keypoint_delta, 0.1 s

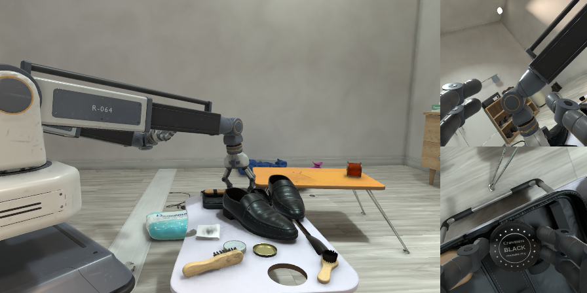R 77 317 1053, 15 98 11, 95 -11 -30, 49, tips 0 -33 145, 12 32 146, -12 34 147. L -164 72 1112, 70 -38 -61, -28 64 -71, 68, tips 0 43 145, 12 -42 146, -12 -43 146. Camera 608, 0 14 99, 100 0 0

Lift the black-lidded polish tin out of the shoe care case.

R498474497508498500480504511t500517496i500487497m500486497 L500500500t500501500i500500500m500500500
